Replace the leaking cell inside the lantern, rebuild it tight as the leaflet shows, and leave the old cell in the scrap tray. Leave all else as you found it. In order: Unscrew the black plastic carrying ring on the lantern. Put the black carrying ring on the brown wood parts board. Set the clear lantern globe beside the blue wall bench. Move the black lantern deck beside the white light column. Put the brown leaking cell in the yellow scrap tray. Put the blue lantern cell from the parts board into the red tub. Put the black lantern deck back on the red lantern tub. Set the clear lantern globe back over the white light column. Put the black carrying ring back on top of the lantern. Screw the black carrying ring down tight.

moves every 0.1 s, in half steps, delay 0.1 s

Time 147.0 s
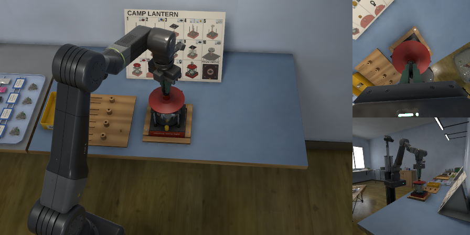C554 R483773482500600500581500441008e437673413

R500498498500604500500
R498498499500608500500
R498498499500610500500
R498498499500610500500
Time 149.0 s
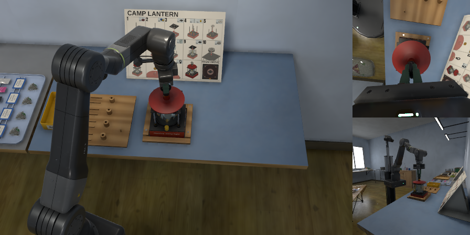C554 R483773481500600500485500599008e437673413

R500498498500610500500
R500498498500610500500
R500498498500608500500
R500498498500608500500
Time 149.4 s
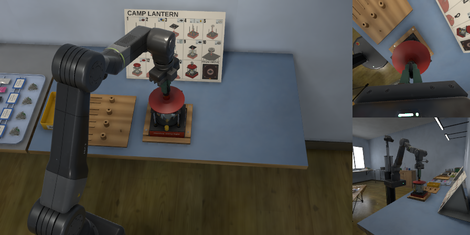C554 R483773482500600500570500572008e437673413

R500498498500608500500
R500498498500598500500
R500498498500582500500
R500498498500550500500
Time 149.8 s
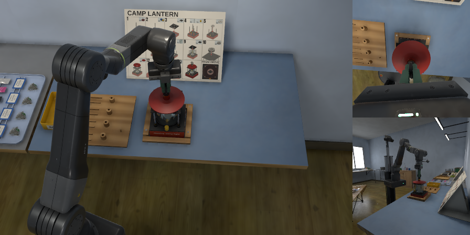C554 R483773482500600500600500502008e437673413

hold
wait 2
R500498498500500500540
R500498498500500500540
R500498498500500500540
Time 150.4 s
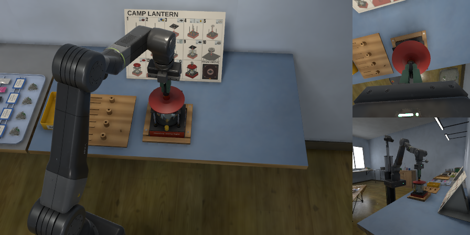C554 R483773482500600500598500480008e437673413

R500498498500500500540
R498498499500500500528
hold
hold
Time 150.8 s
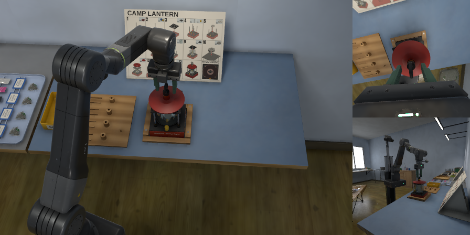C554 R483773482500600500598500480052e437673413

R500500498
R500500498500482500500
R500498498500450500500
R500498498502420500500
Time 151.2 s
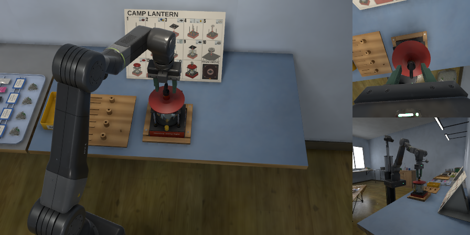C554 R483773482500600499600500490052e437673413

R500498498502402500500
R500498498500394500500
R500498498500392500500
R498500499500390500500
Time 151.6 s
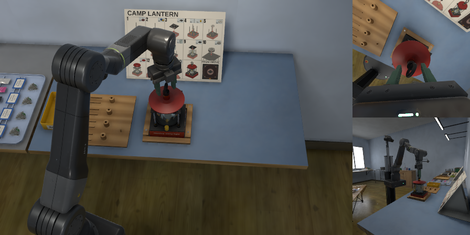C554 R483773482500600500586500551052e437673413

R500498498500390500500
R500498498500390500500
R500498498500392500500
R498498499500392500500
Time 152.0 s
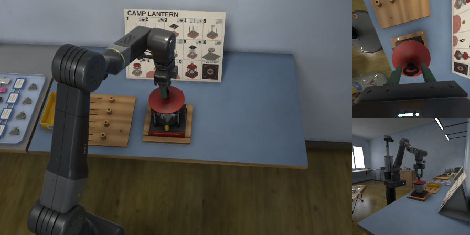C554 R483773482500600500512500599052e437673413

R498498499500390500500
R500500498500390500500
R500500498500392500500
R500498498500392500500
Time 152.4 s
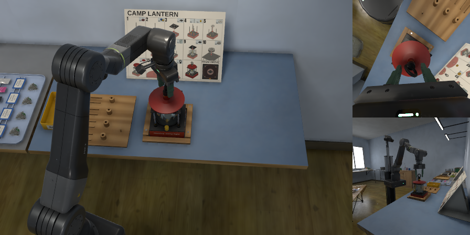C554 R483773482500600500436500577052e437673413

R500498498500390500500
R500498498500390500500
R500498498500390500500
R500498498500390500500
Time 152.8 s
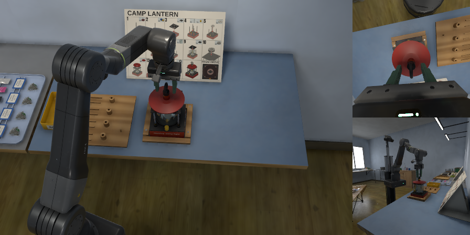C554 R483773482500600500400500507052e437673413

R500500498500392500500
R498500499500392500500
R498498499500390500500
R500498498502390500500
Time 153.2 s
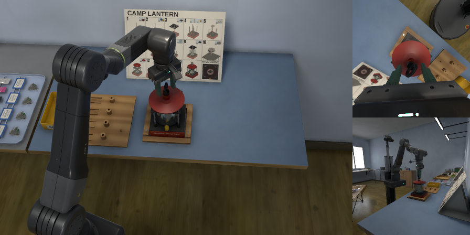C554 R483773482500600500427499432052e437673413

R500498498502392500500
R500498498500392500500
R500498498500390500500
R500500498500390500500
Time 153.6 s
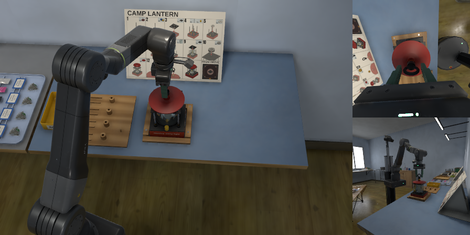C554 R483773482500600500499500400052e437673413

R500498498500390500500
R498498499500398500500
R498498499502408500500
R500498498502434500500
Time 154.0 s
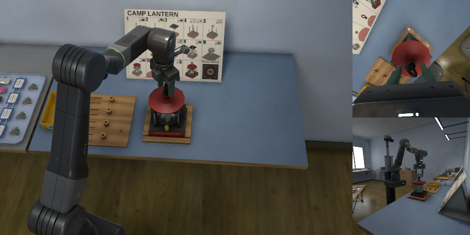C554 R483773482500600499569500428052e437673413

R500498498500468500500
hold
hold
R500500498500502500460
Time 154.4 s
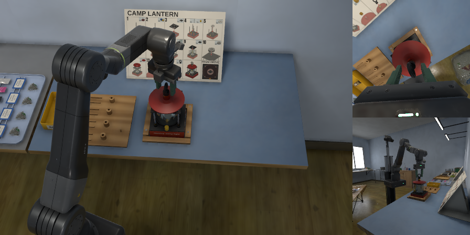C554 R483773482500600500584500445052e437673413

R500500498500500500460
R500498498500500500460
hold
hold
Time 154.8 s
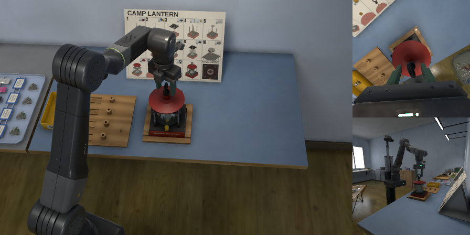C554 R483773482500600500584500445049e437673413

R500498498500500500462
hold
hold
hold
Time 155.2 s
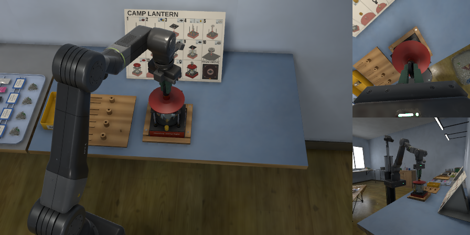C554 R483773482500600499584500445010e437673413

hold
R498500499502518500500
R498500499502550500500
R500500498500580500500
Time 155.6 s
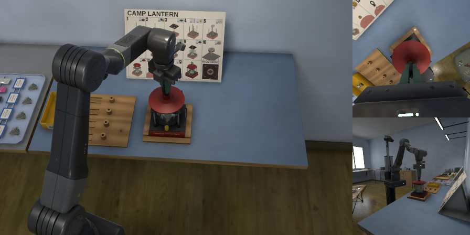C554 R483773482500600500581500441008e437673413

R500500498500598500500
R498500499500606500500
R498500499500610500500
R498500499500610500500
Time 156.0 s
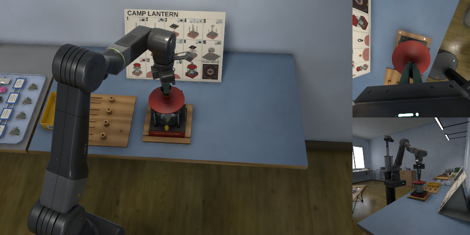C554 R483773481500600500516500401008e437673413

R498500499500610500500
R498500499500610500500
R498500499500608500500
R498500499500608500500
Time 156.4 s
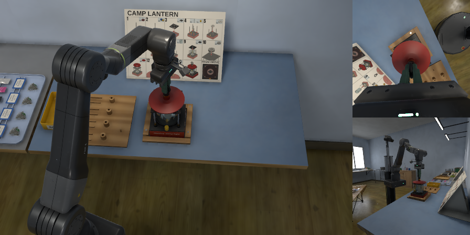C554 R483773481500600500439500421008e437673413

R498500499500610500500
R498500499500610500500
R500500498500610500500
R500500498500610500500
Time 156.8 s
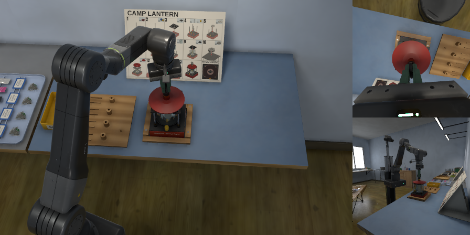C554 R483773481500600500401500490008e437673413

R500500498500610500500
R498500499500610500500
R498500500500608500500
R498500500500608500500
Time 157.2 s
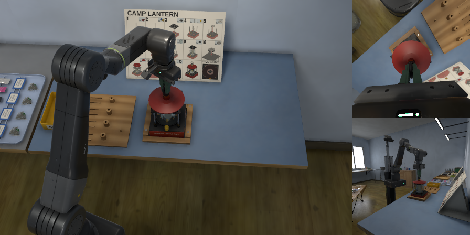C554 R483773481500600500418500558008e437673413

R500500498500610500500
R500500498500610500500
R500500498500610500500
R500500498500610500500
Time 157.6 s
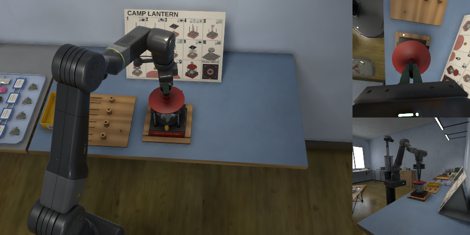C554 R483773481500600500495500600008e437673413

R500500498500610500500
R500500498500610500500
R500500498500608500500
R500500498500608500500
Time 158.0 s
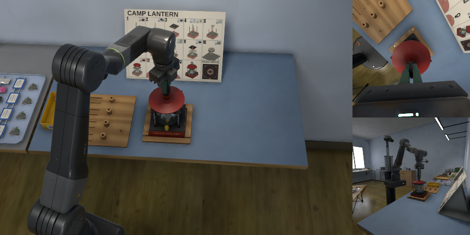C554 R483773482500600500562500578008e437673413

R500500498500610500500
R500500498500604500500
R500500498500592500500
R500500498500566500500
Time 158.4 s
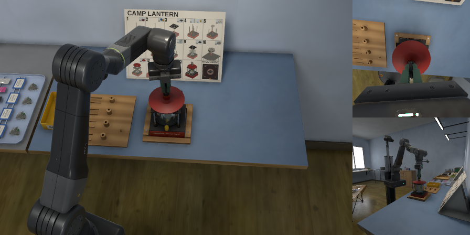C554 R483773482500600500599500511008e437673413

R500500498500532500500
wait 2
R500500498500500500540
R500500498500500500540
R500500498500500500540
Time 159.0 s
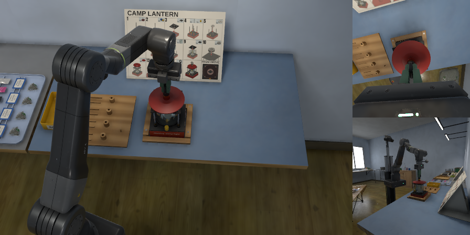C554 R483773482500600500598500480008e437673413

R500500498500500500540
R500498498500500500535
hold
R498498499502494500500
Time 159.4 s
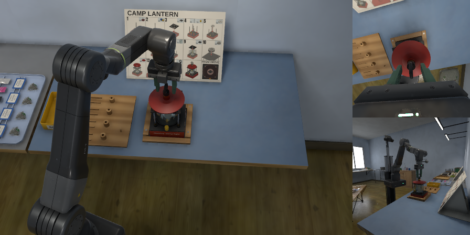C554 R483773481500600499598500480052e437673413

R498498499502466500500
R500498498500434500500
R500498498500410500500
R500498498500398500500
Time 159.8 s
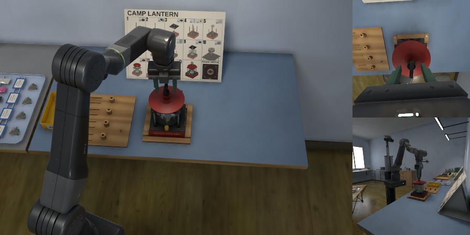C554 R483773481500600500600500505052e437673413

R500498498500392500500
R500498500500390500500
R498500499500390500500
R498500499500390500500
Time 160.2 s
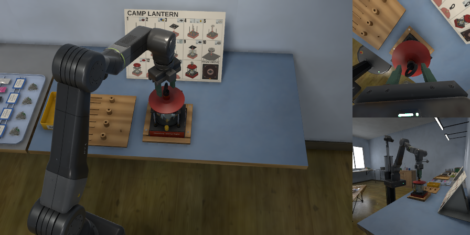C554 R483773481500600500574500567052e437673413

R500498498500392500500
R500498498500392500500
R500498498500390500500
R500498498500390500500
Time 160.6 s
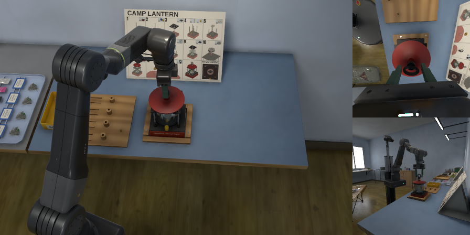C554 R483773482500600500492500600052e437673413

R500498498500390500500
R500500498500392500500
R498500499500392500500
R498498499500390500500
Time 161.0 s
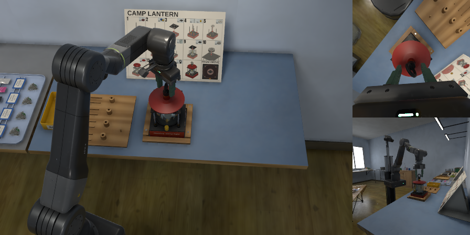C554 R483773482500600500429500570052e437673413

R500498498500390500500
R500498498500392500500
R500498498500392500500
R500498498500390500500
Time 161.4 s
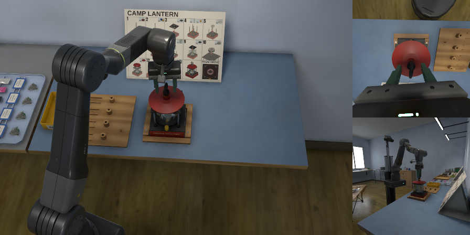C554 R483773482500600500401500487052e437673413

R500498498500390500500
R500500498500390500500
R500500498500390500500
R500498498500392500500
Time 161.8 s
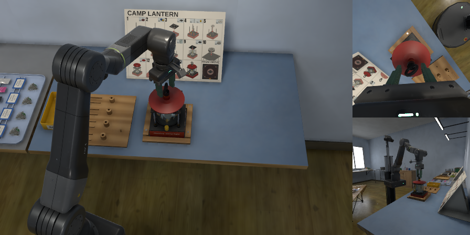C554 R483773482500600500442500418052e437673413

R498498499500392500500
R498498499502390500500
R500498498502390500500
R500498498500394500500
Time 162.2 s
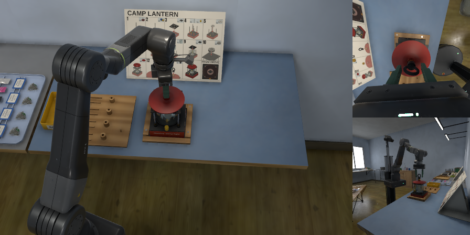C554 R483773482500600500519500402052e437673413

R500498498500402500500
R500500498500418500500
R500498498500452500500
R500498498500482500500
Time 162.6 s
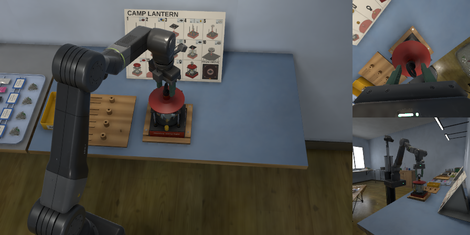C554 R483773482500600500575500434052e437673413

hold
R500500498500500500460
R498500499500502500460
R498498499500502500460
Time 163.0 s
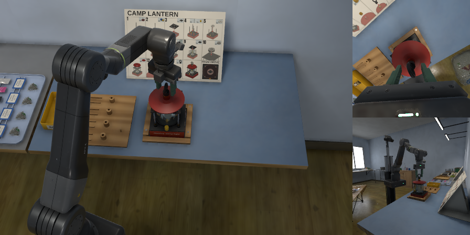C554 R483773481500600500584500445052e437673413

hold
R500498498
R500500498500500500470
hold
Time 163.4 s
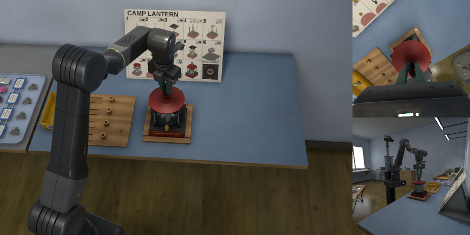C554 R483773482500600500583500445019e437673413

hold
R500500498500504500500
R500500498500530500500
R500500498500562500500
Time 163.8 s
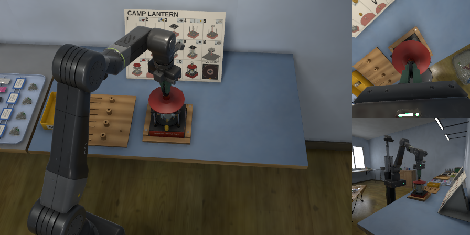C554 R483773481500600500583500444008e437673413

R500500498500584500500
R500500498500596500500
R500500498500600500500
R500500498500600500500
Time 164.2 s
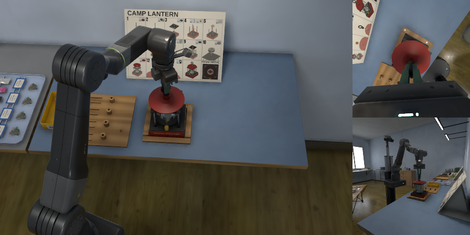C554 R483773481500600500548500412008e437673413

R500500498500602500500
R500500498500602500500
R500500498500600500500
R500500498500600500500
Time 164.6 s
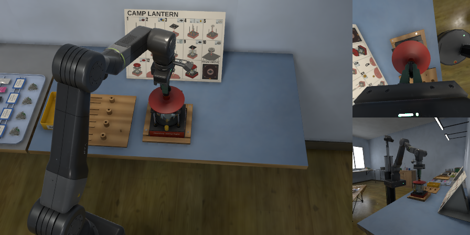C554 R483773482500600500475500403008e437673413

R500500498500602500500
R500500498500602500500
R500500498500602500500
R500500498500600500500
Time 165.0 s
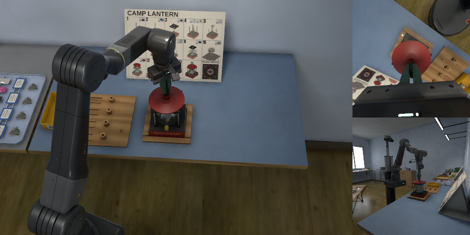C554 R483773482500600500411500455008e437673413

R500500498500592500500
R500500498500576500500
R500500498500546500500
hold
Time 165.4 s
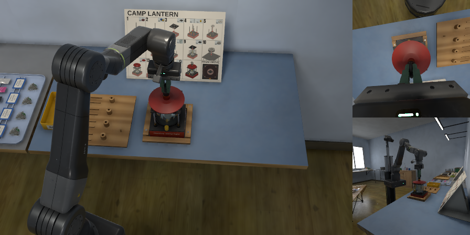C554 R483773482500600500402500519008e437673413

hold
hold
R500500498500534500500
R500500498500570500500
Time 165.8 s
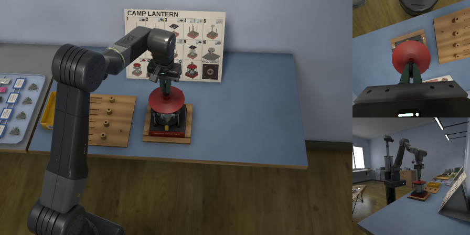C554 R483773482500600500403500526008e437673413

R500500498500594500500
R500500498500606500500
R500500498500610500500
R500500498500610500500
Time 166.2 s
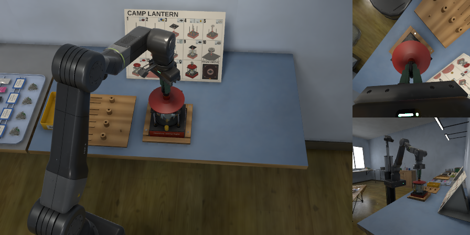C554 R483773482500600500437500578008e437673413

R500500498500602500500
R500500498500586500500
R500500498500552500500
R500500498500522500500
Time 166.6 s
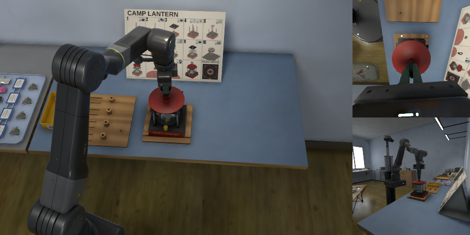C554 R483773481500600500503500600008e437673413

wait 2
R500500498500504500540
R500500498500504500540
R500500498500504500540
R500500498500504500540
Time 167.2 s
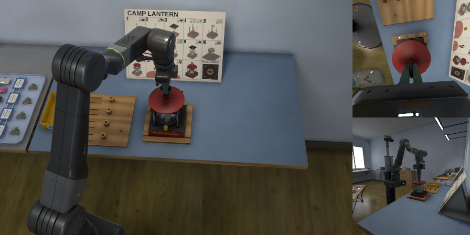C554 R483773481500600500511500599008e437673413

R500498498500502500536
hold
R498494499
R498472500
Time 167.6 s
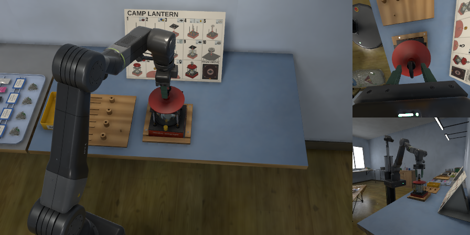C554 R483773481500600500512500599052e437673413

R500446498
R499420488
R497406474
R494418446
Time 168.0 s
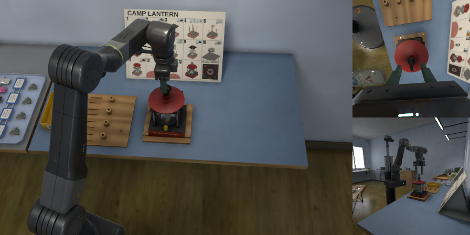C554 R483766481500600500512500599052e435670409

R492442421
R493464425
R494476446
R497488474
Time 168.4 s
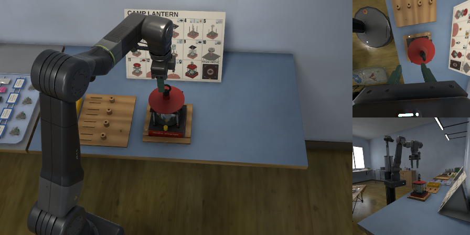C554 R482750467500600500512500599052e431662395

R499496490
hold
hold
R498498499
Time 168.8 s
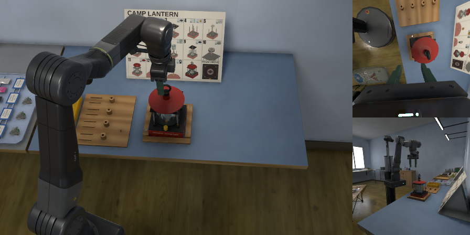C554 R482749464500600500512500599052e431660393

hold
hold
hold
hold
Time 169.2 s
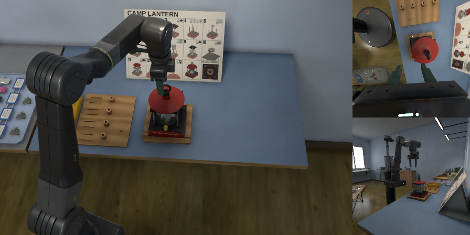C554 R482748464500600500512500599052e431660393

hold
hold
hold
hold
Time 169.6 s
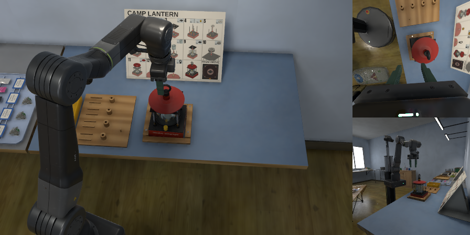C554 R482748464500600500512500599052e431660393

done
